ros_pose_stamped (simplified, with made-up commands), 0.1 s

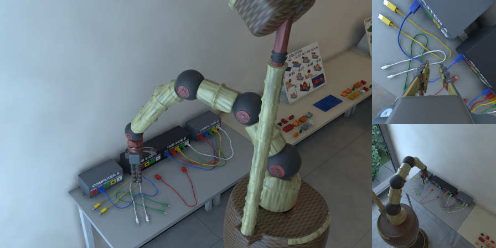R 614 285 87, 1 0 -100, 82 -57 1, 27. Base. Camera -592 879 1423, 65 -46 -61, -57 -82 3
pose: {position: {x: 0.6141, y: 0.2852, z: 0.0871}, orientation: {x: 0.887, y: 0.462, z: 0.003, w: 0.004}}
gripper: {position: 0.0270}
base: {forward: 0.0000, left: 0.0000, turn_left: 0.000}

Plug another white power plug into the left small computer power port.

pose: {position: {x: 0.5995, y: 0.2943, z: 0.0871}, orientation: {x: 0.846, y: 0.533, z: 0.002, w: -0.001}}
base: {forward: -0.0001, left: 0.0000, turn_left: 0.000}
